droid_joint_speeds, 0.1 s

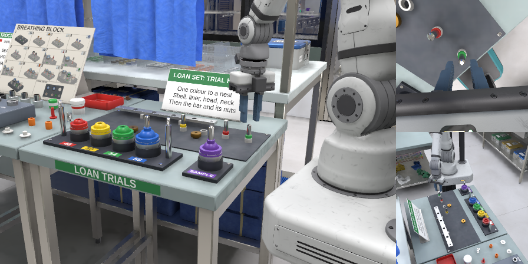R joints 21 8 138 0 34 10, 369 -116 71, 0 0 -100, -51 -86 0, 28. Torso joints 421. Camera -105 752 359, 57 -76 -32, -80 -60 2

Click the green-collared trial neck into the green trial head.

[0.00, 0.11, 0.09, 0.00, -0.21, 0.00, 0.75, 0.000]
